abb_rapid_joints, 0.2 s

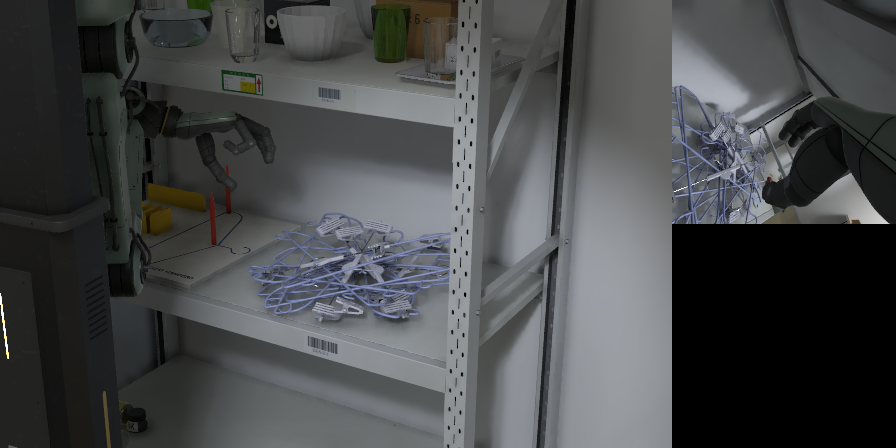R joints -28 0 138 -75 -103 22, 457 -57 277, 9 -60 -80, 66 -56 49, 70, tips 20 12 149, 31 101 150, 8 101 150, -13 48 80. Torso joints 621. Base. Camera -1274 -1101 901, 84 41 -35, 44 -90 -1
MoveAbsJ [-27.9,-0.2,138.1,-74.8,-103.1,22.0], vmax, fine, tool0;
g_MoveTo 70.2;
Set_thumb [19.7,11.5,148.8];
Set_index [30.6,101.1,149.8];
Set_middle [8.0,100.6,149.9];
Set_ring [-13.2,48.1,79.8];
Set_torso [621.5];
Set_base [0.0,0.0,0.0];

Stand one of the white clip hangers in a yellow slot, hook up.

MoveAbsJ [-26.9,-0.4,138.2,-73.6,-103.3,22.7], vmax, fine, tool0;
g_MoveTo 66.6;
Set_thumb [19.7,13.5,148.8];
Set_index [30.6,98.1,149.8];
Set_middle [8.0,97.6,149.9];
Set_ring [-13.1,48.0,80.5];
Set_base [0.1,0.0,0.0];
